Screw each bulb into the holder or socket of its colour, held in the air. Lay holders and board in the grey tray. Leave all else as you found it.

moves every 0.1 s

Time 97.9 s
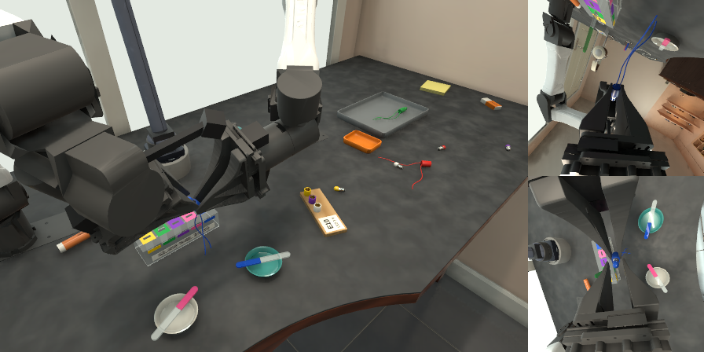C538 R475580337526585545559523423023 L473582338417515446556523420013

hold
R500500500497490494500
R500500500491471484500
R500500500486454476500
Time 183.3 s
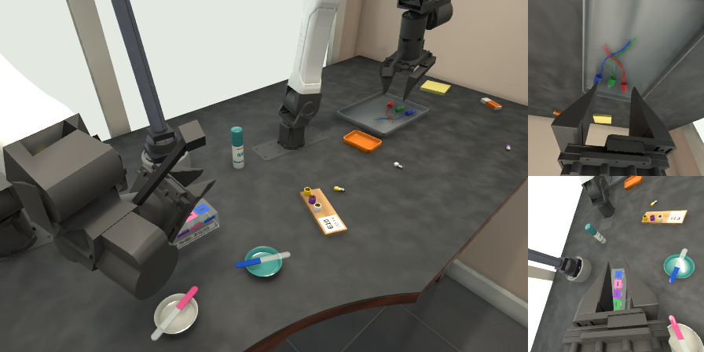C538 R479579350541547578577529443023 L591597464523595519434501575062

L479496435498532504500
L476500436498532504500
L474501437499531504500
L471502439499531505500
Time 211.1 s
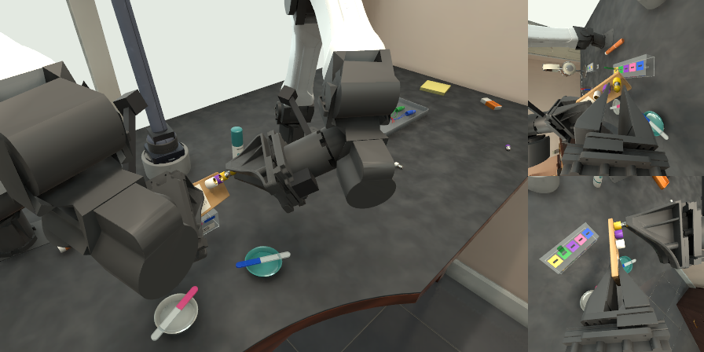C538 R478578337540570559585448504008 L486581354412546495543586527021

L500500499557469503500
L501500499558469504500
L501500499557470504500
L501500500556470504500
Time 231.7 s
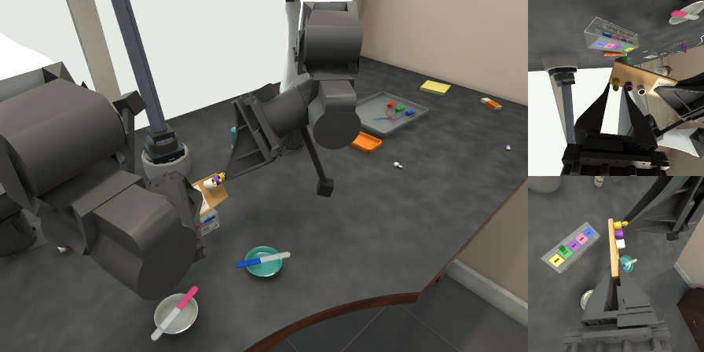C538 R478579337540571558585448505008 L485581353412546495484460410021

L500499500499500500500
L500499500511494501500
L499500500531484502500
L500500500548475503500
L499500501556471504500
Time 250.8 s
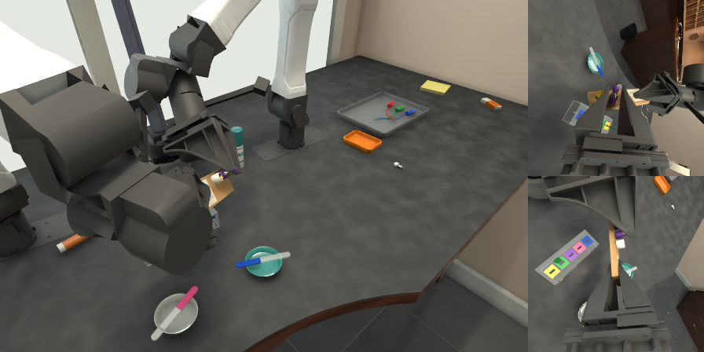C538 R480581343540569560584447505008 L487581354529554421472425439020

L513493501500498500500
L517491501503493508500
L518492501507484520500
L515495501511476529500
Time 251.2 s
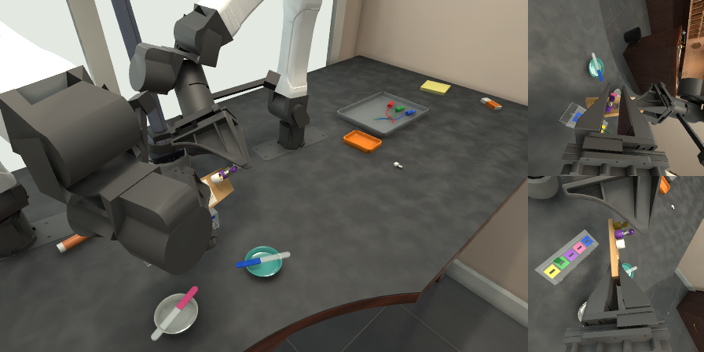C538 R480581343540569560584447505008 L492578354529560425486425435020

L511498503513470532500
L507500504513467532500
L505501504513465530500
L504501504513463529500
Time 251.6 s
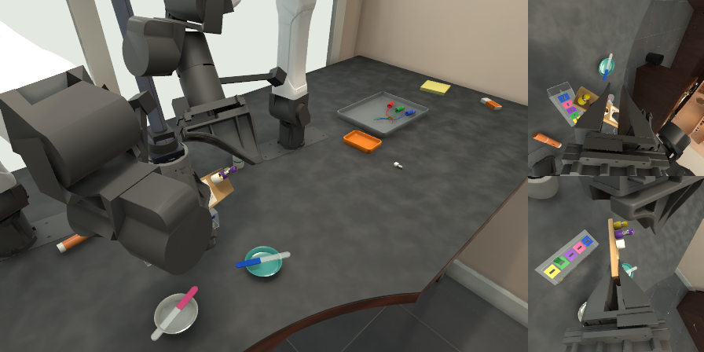C538 R480581343540569560584447505008 L495578355525582448542442430020

L502501503513462527500
L501501503513461526500
L501501503513461524500
L500501503514460522500
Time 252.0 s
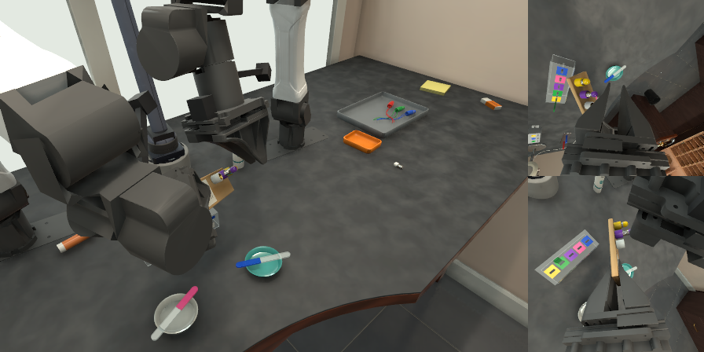C538 R480581343540569560584447505008 L495578355514595473586475456020

L500501503514459521500
L499500502515458520500
L499499502515458519500
L499499501516459519500
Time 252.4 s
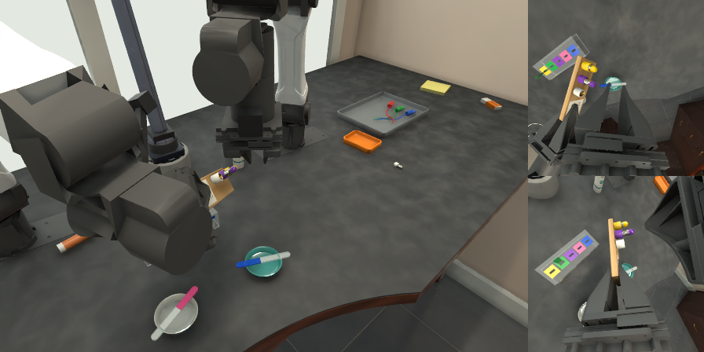C538 R480581343540569560584447505008 L495578356496600495600504506020

L499499501516459518500
L498499500516458518500
L498499499516458517500
L498499499518459517500
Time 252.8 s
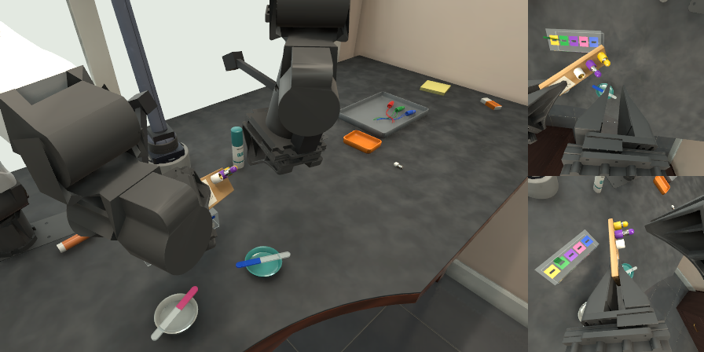C538 R480581343540569560584447505008 L495578356472596507579519558020

L498499500520460516500
L498498500521461516500
L499498499523461516500
L498498499525462517500
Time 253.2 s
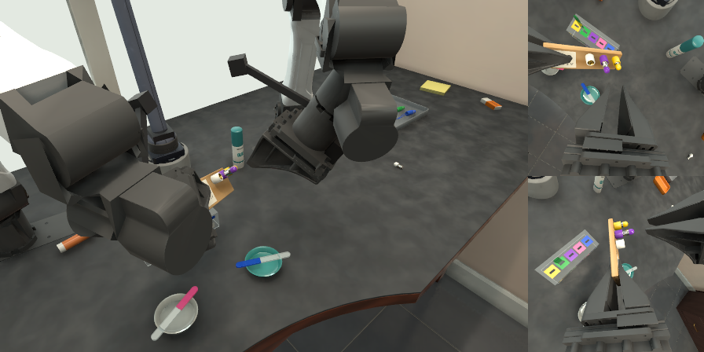C538 R480581343540569560584447505008 L494578356448585511536510593020

L498498498527463517500
L498498498528464517500
L497499498527465517500
L496499498527465519500
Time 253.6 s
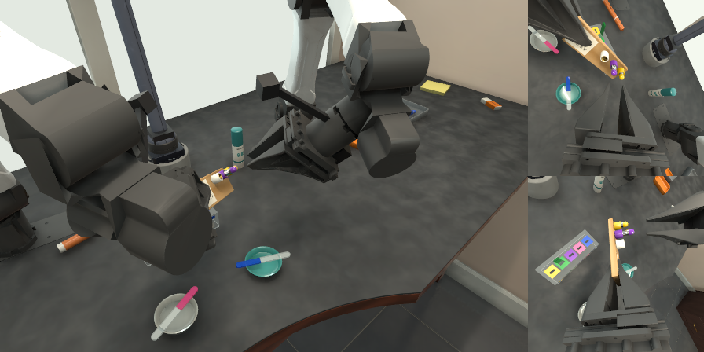C538 R480581343540569560584447505008 L493577356427567508491478597020

L495500497527466520500
L493501497524471517500
L490504498517480512500
L491504499509489507500
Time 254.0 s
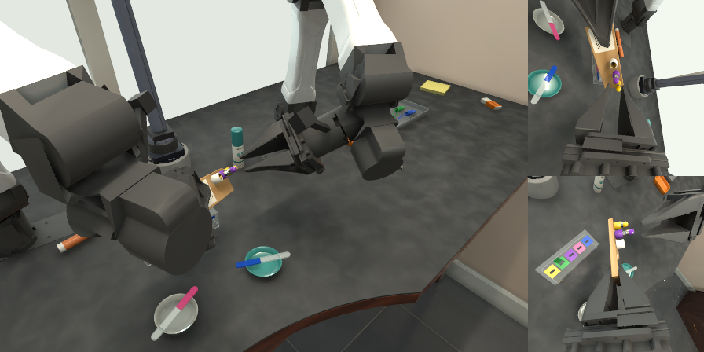C538 R480581343540569560584447505008 L491578355413549496466446577020

L494503499
hold
hold
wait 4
L495501500499500501500
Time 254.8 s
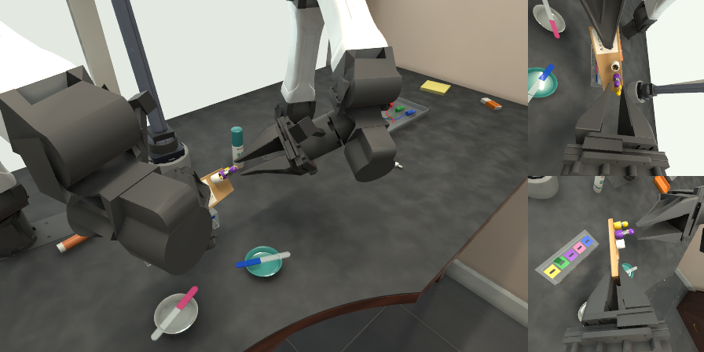C538 R480581343540569560584447505008 L489579355412547494464443574020

L490503500498501501500
L490503500
L494502500501500500500
L497501500
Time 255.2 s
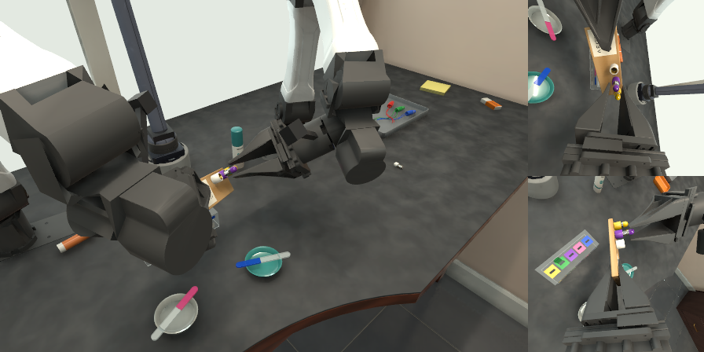C538 R480581343540569560584447505008 L486580355412547494465444575020

L499501500501499500488
hold
hold
hold
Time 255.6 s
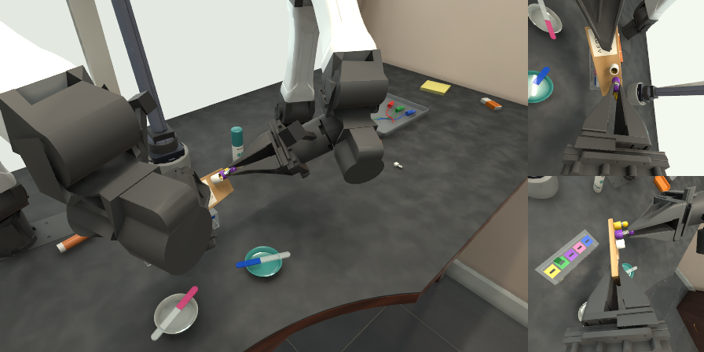C538 R480581343540569560585447505008 L486580355412547494464443574009

L499500500496502500500
L499500500479511499497
L500500500459522497500
L500500500446529496500
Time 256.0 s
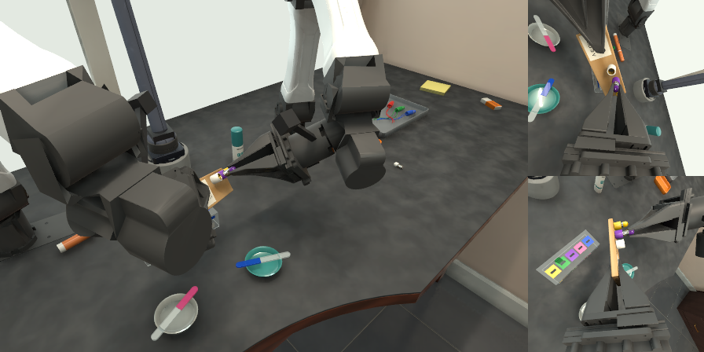C538 R479581343540569560585447505008 L486580355412547494474464590009

L500500500443530496500
L500500500443530497500
L500500500442531496500
L500500500442531496500
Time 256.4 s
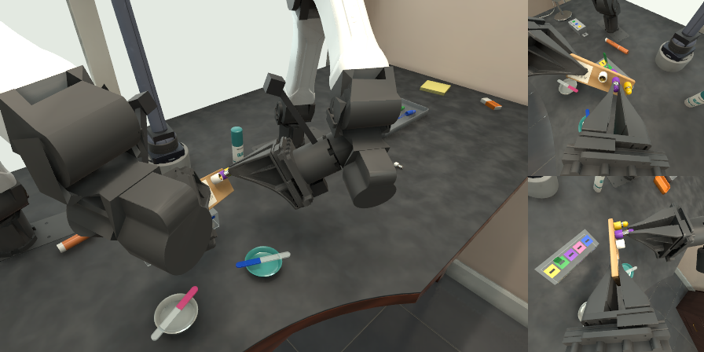C538 R480581343540569560584447505008 L486580355412547494514537592009

L500500500442531497500
L499500500442531497500
L499500500442531497500
L500500499442531496500
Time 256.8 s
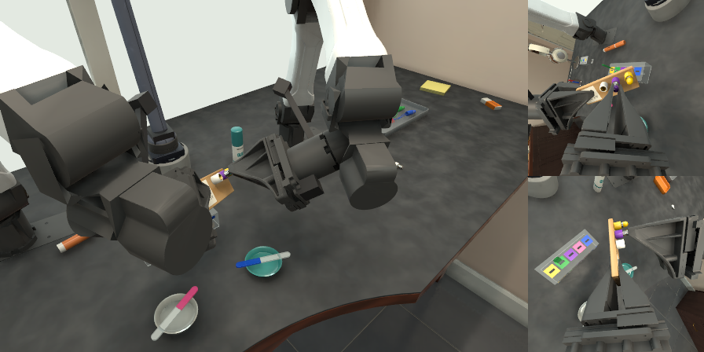C538 R480581343540569560584447505008 L486581355412547495543585531009

L500500499441531496500
L500499499441531496500
L499499499440531497500
L499499499441531497500
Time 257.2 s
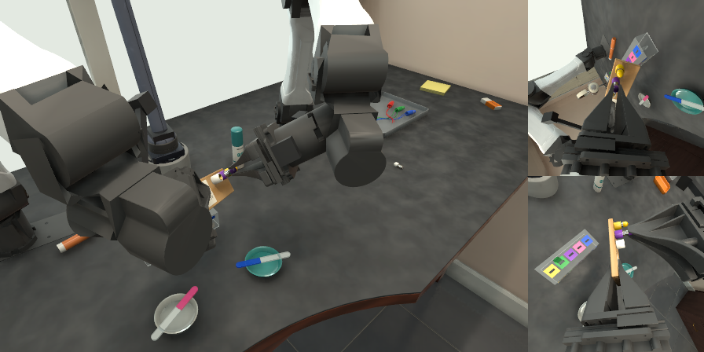C538 R480581343540569560584447505008 L486581355412547494542574447009

L499499499441531496500
L500499498441531496500
L500499498442531497500
L500499499441531497500
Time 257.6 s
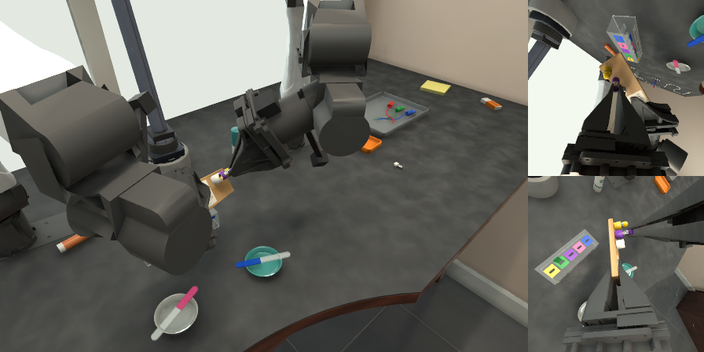C538 R480581343540569560584447505008 L486581354412547495512511401009

L500499499444529496500
L499499500462519497500
L499499500482509499500
hold
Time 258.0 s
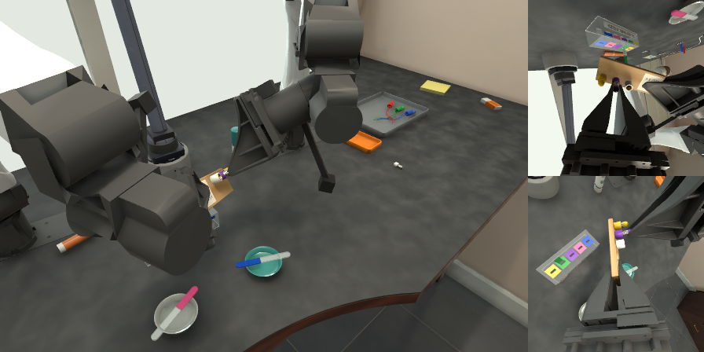C538 R479581343540569560585447505008 L486580354412547494485460410009

hold
L500499500500500500512
hold
hold
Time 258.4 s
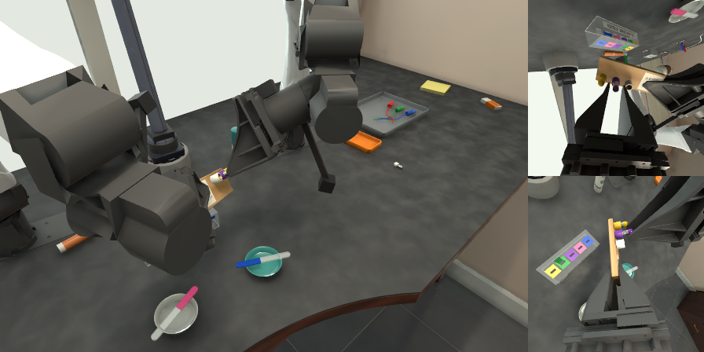C538 R479581343540569560585447505008 L486580354412547494485459410021

hold
L500500500503499501500
L500500500520489502500
L500500500540479503500
L500500500553472504500
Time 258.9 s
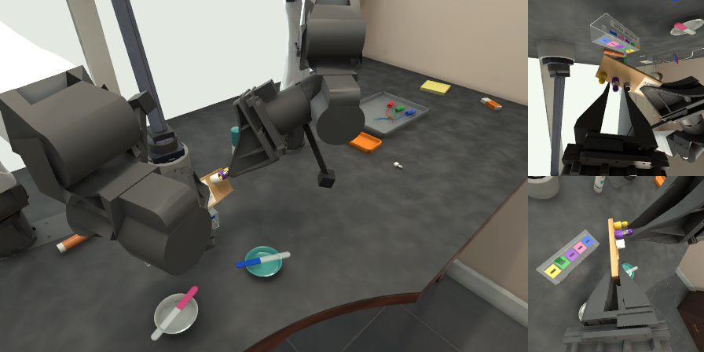C538 R479581343540569560585447505008 L486580354412547494497481402021

L499500501558470504500
L499500502558470504500
L499500501558470504500
L499500501557470504500
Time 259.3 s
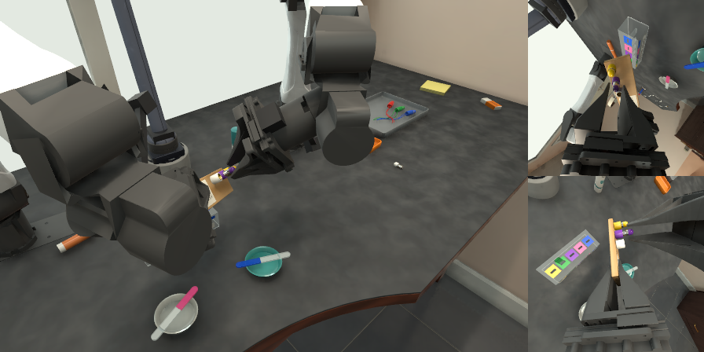C538 R479581343540569560585447505008 L486581355412547494533553422021

L500500501557470504500
L500500501557470504500
L500499500557470504500
L500499499558469504500
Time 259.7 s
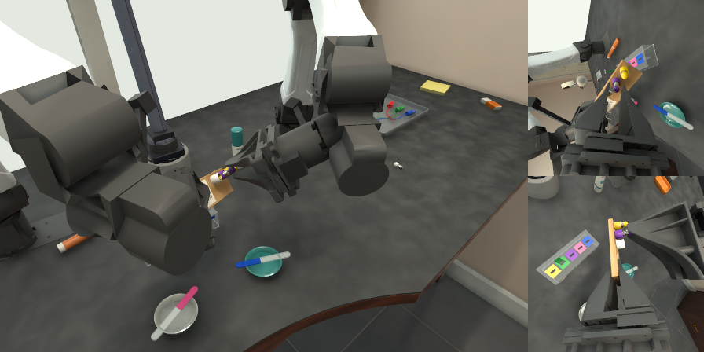C538 R479581343540569560585447505008 L485581355412547494547588494021

L501500499558469504500
L501500499557470504500
L501500499556470504500
L501500499557470504500
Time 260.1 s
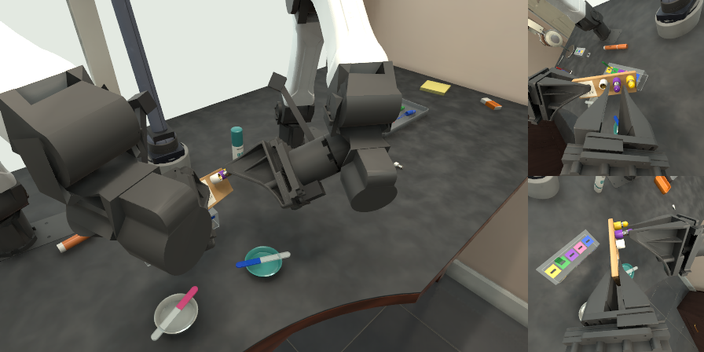C538 R479581343540569560585447505008 L486580355412546494529564572021

L501500499557470504500
L500500499557470504500
L500500500556470503500
L500501500556470503500
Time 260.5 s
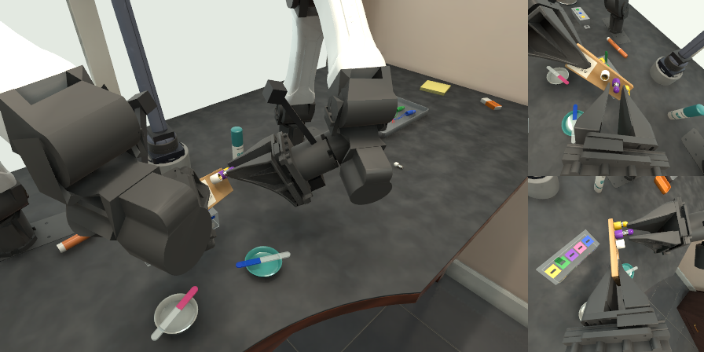C538 R479581343540569560585447505008 L486580355412546494491496600021

L501501499554471504500
L501501499540478503500
L501501500524487502487
L501500500
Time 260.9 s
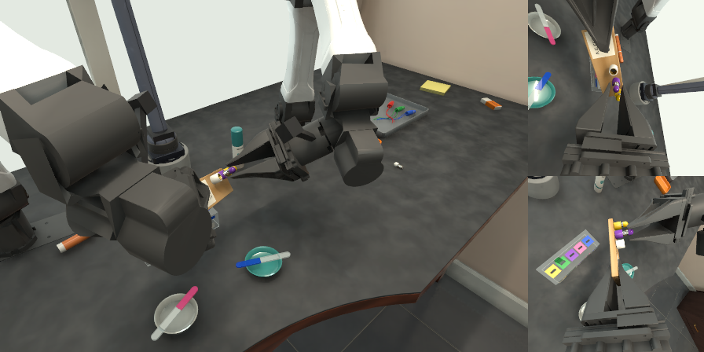C538 R479581343540570560585447505008 L486580354412546493466446577009

L500500500504498500500
hold
L500500500497502500497
L500500500479511498500
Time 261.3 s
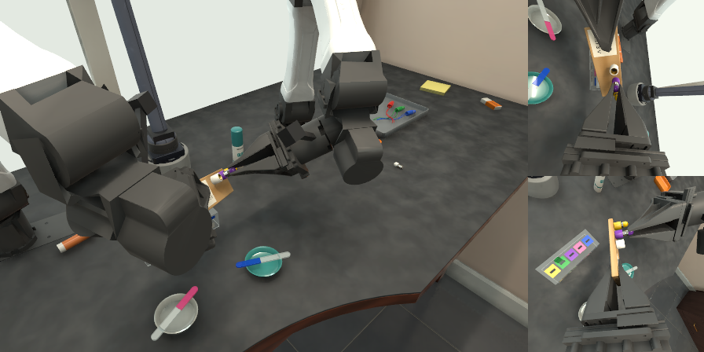C538 R479581343540569560585447505008 L486580354412547494465444575008

L499500500459522497500
L499500501447528496500
L500500500443530496500
L500500500442531496500
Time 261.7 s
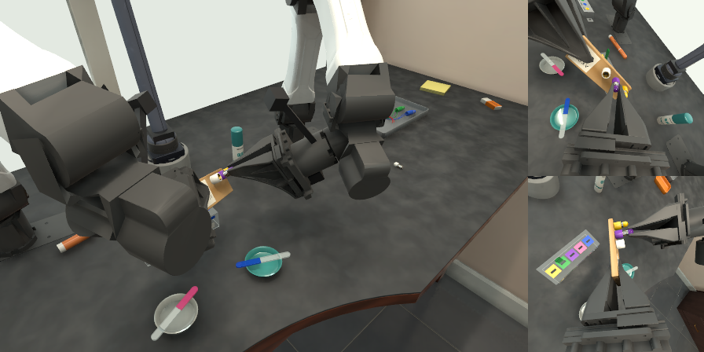C538 R479581343540569560585447505008 L486580355412547494493500600008

L500501500442531496500
L500500500442530496500
L500500499442531497500
L500500499442531497500
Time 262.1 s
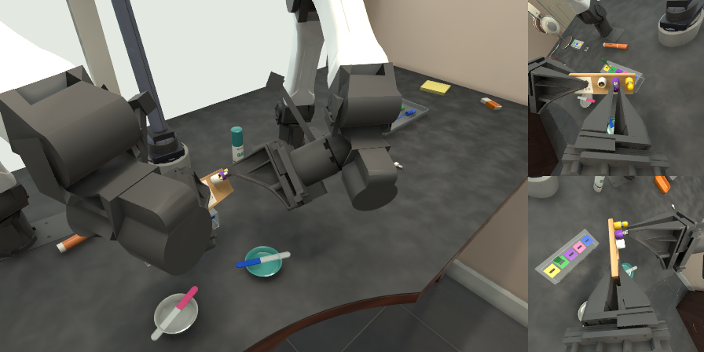C538 R480581343540569560584447505008 L486581355412547494532567567008

L499500499442531497500
L499500499442530497500
L500500499441530496500
L500500499441531496500
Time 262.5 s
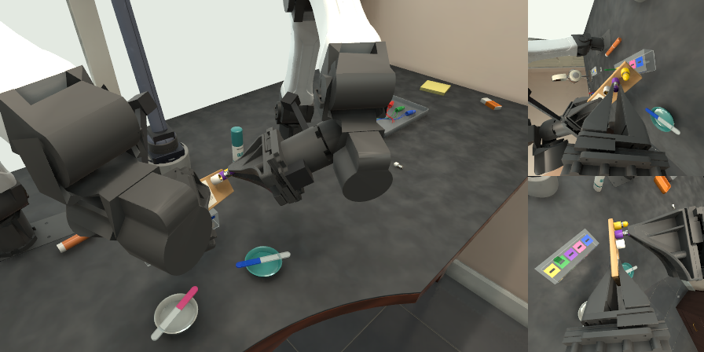C538 R480581343540570559584447505008 L486581355412547494547587488008

L499499499441531496500
L499499498441531497500
L500499498441531497500
L499499498441531496500
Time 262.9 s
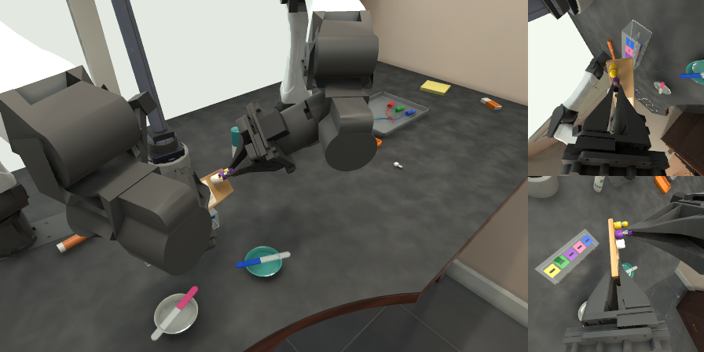C538 R480581343540569560584447505008 L485581355412547494530547417008

L499499498440531496500
L500499499441531496500
L500499499445529497500
L499498500462520498500
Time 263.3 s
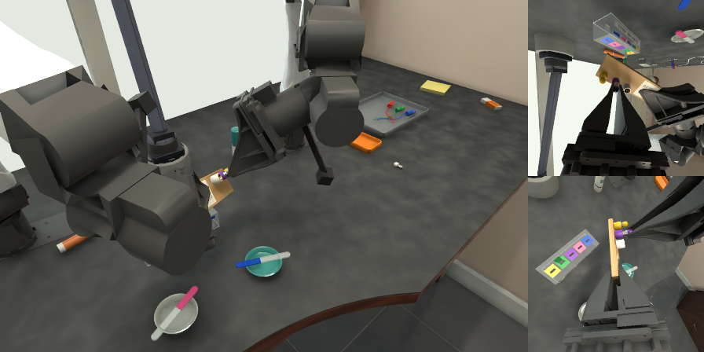C538 R479581343540570560585447505008 L486581354412547494492473404008

hold
hold
hold
L499499500499500500512
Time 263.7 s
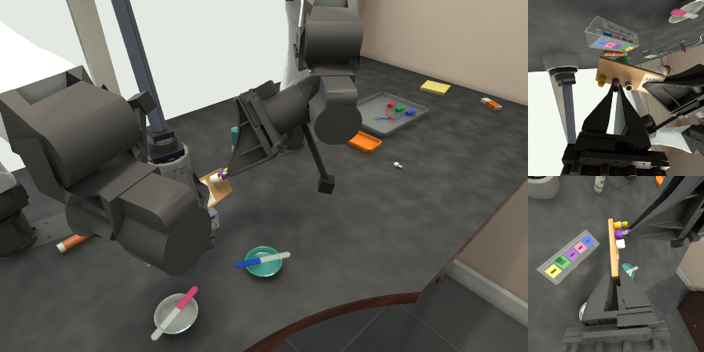C538 R479581343540569560585447505008 L485581354412547494485459410008

hold
hold
hold
L500500500512494501500
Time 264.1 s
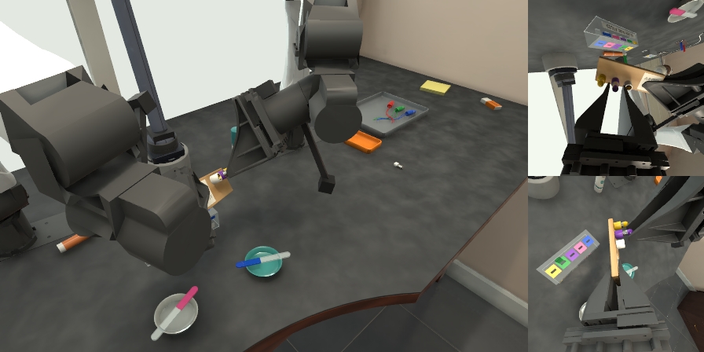C538 R479581343540569560585447505008 L485580354412547494485459410020

L501501500532484503500
L501501501548475504500
L499500502555471504500
L499500502558470504500
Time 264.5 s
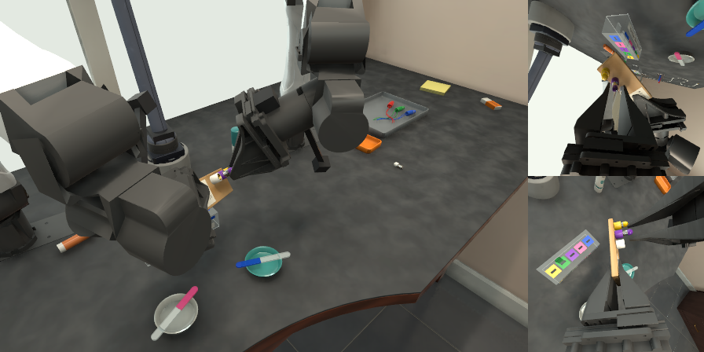C538 R479581343540569560585447505008 L486581354412547494517518403020

L499500501558470504500
L499500501558470504500
L499499501558470504500
L500500500557470504500
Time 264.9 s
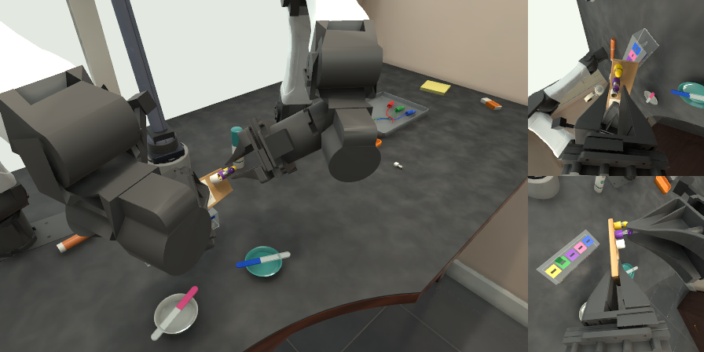C538 R479581343540569560585447505008 L485581355412547495544577454020

L500500500557470504500
L500499500557470504500
L500499500557469504500
L500499500557469504500
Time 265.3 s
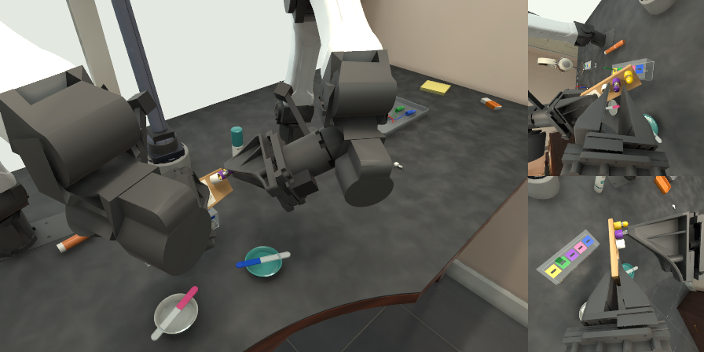C538 R479581343540569560585447505008 L485580355412546494541583536020

L501500499557470504500
L501500499557470504500
L501500499557470504500
L501500499557470504500
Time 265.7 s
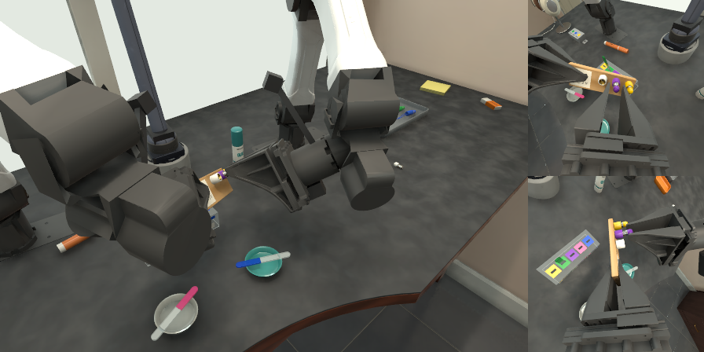C538 R479581343540569560585447505008 L485580355412546494511533594020

L501500499556470504500
L500501499556470504500
L500501499557470504500
L501501500548475503500
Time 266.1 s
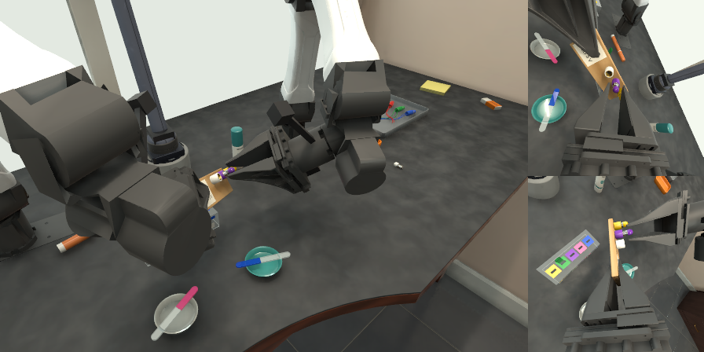C538 R479581343540569560585447505008 L485580354411546494474461588020

L501501500532483502500
L501501500517491501487
hold
hold
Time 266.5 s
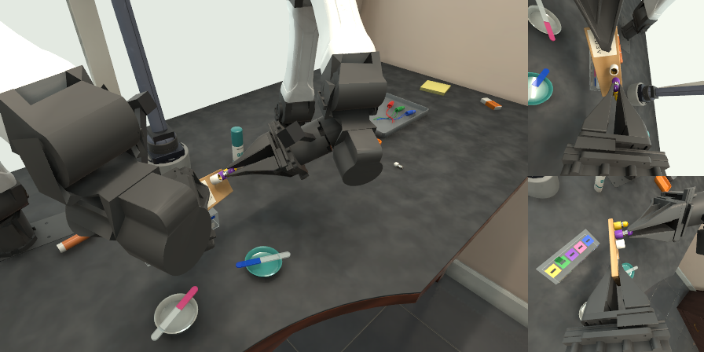C538 R479581343540570560585447505008 L486580354412546494465443575009

hold
L500500500489506499500
L500500500469516497497
L499500501452525496500
L499500501444530496500
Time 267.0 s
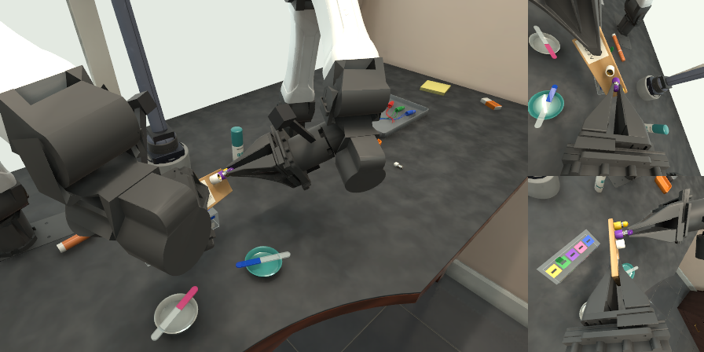C538 R479581343540570560585447505008 L485580354412547494479473594008

L500501500443531496500
L500501500442531496500
L500500500442530496500
L500500500441531496500
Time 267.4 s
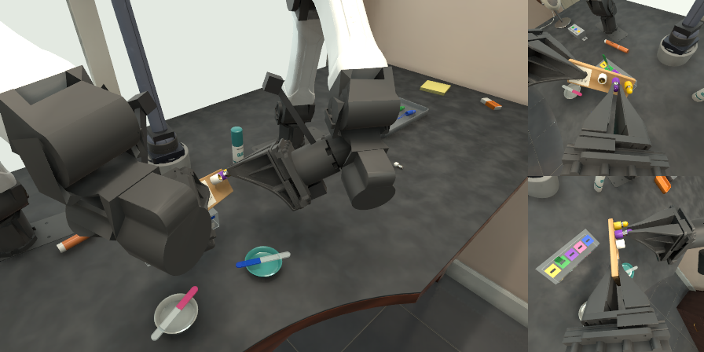C538 R479581343540570560585447505008 L485581355412547494518545587008

L500500500442531496500
L500500499441531497500
L500500499442531497500
L499500499442531497500
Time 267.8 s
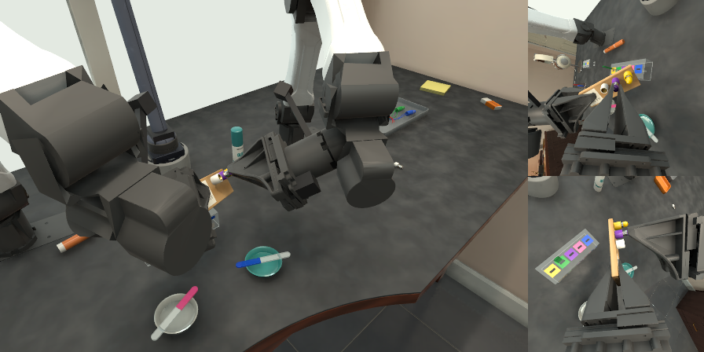C538 R480581343540570559585447505008 L485581355412547495545587519008

L499500499442531497500
L499500499441531496500
L500500498440531496500
L500499498441531497500
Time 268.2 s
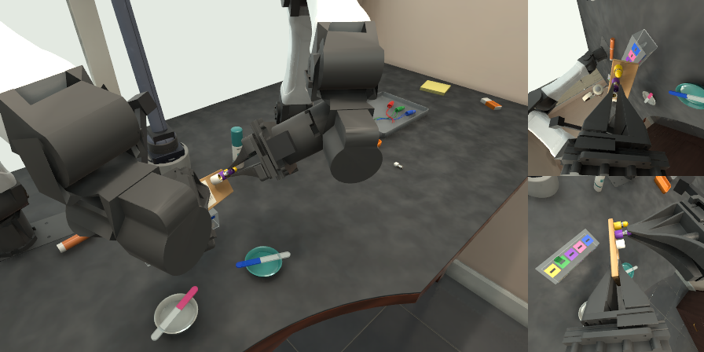C538 R479581343540570559585447505008 L485581355412547494540568438008

L500499498441531497500
L499499499441531496500
L499499499441530496500
L499499499441530496500
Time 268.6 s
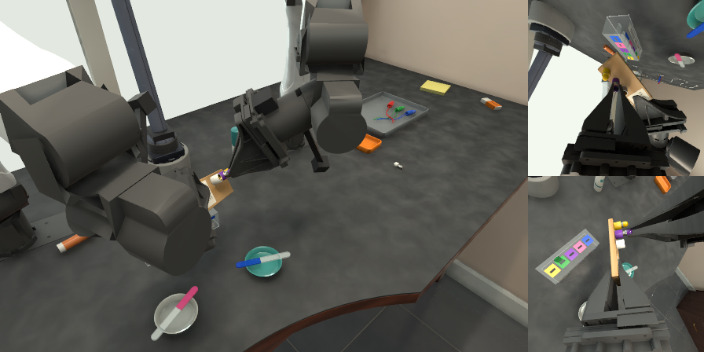C538 R479581343540570559585447505008 L485581354412547494507500400008

L499499500453525497500
L499499500473515499500
hold
L499499500498501500500
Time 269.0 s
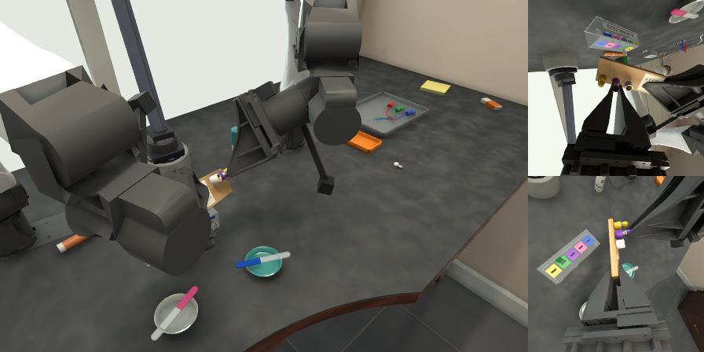C538 R479581343540570560585447505008 L485581354412547494484459410008

hold
L500499500
L500500500499500500512
hold
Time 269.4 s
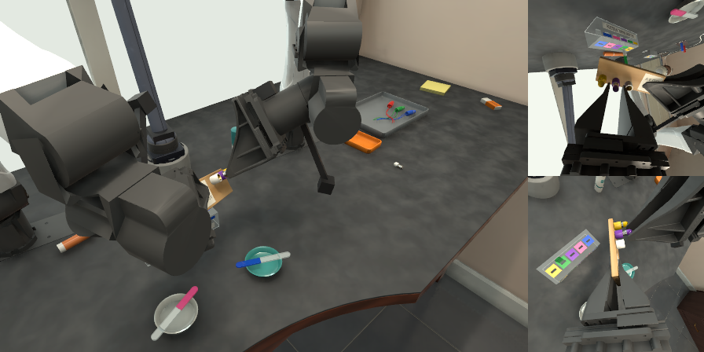C538 R479581343540570560585447505008 L485581354412547494484459410020

hold
L500499500
L500499500511494501500
L499500500531484503500
L500500500548475504500
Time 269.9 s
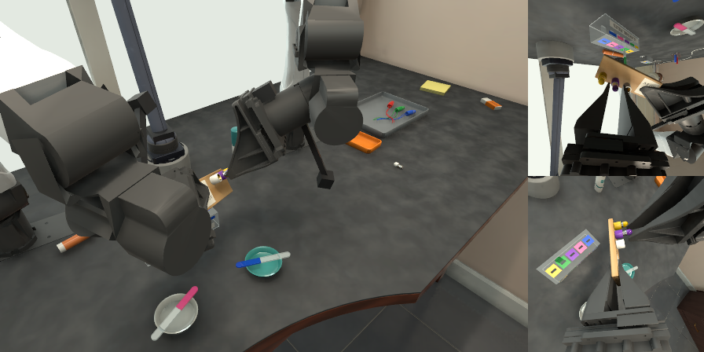C538 R479581343540570560585447505008 L485581354412547494497481402020

L500500501556471504500
L499500502558470504500
L499500502558470504500
L499500501558470504500
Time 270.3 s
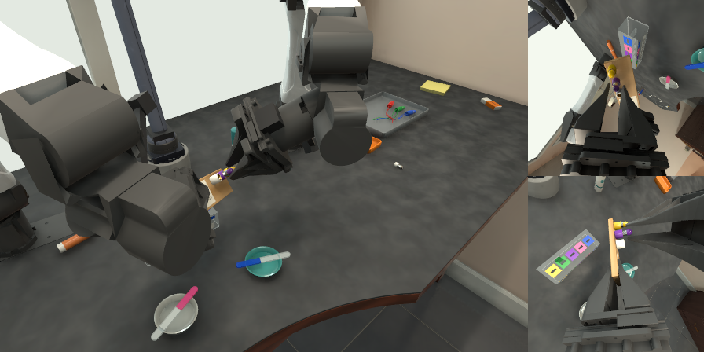C538 R479581343540570560585447505008 L485581355412547494533553422020

L499499501558470504500
L500499501557470504500
L500499500558469504500
L500499499557470504500
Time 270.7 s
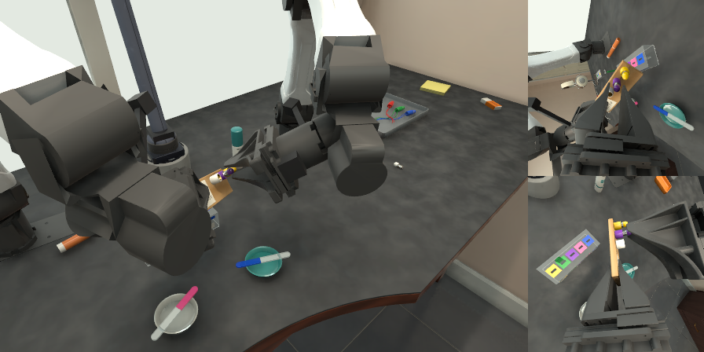C538 R479581343540570560585447505008 L485581355412547494547588495020

L500500500557470504500
L501500500557469504500
L501500499557469504500
L501500499557470504500
